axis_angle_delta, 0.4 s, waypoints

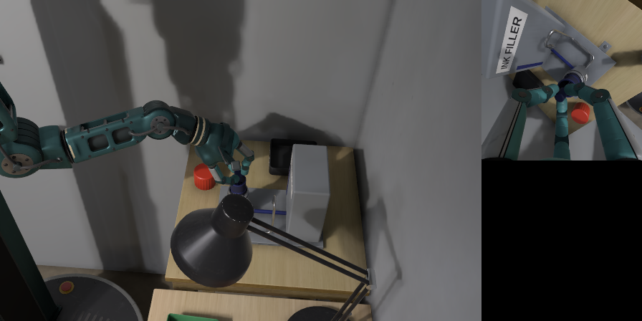R 480 259 942, 36 23 -90, -87 -26 -42, 12, tips 0 -14 152, 12 7 152, -13 7 153. Base. Camera 686 -498 1804, -18 67 -72, 96 28 3

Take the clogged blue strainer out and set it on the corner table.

position: 0.0 4.2 4.0; rotation: -0.55 0.81 0.21 5.6; gripper: 0.0; thumb: 0.0 0.8 -0.4; index: -1.1 -0.6 -0.6; middle: 1.3 -0.8 -0.7
base: 0.0 0.0 0.0
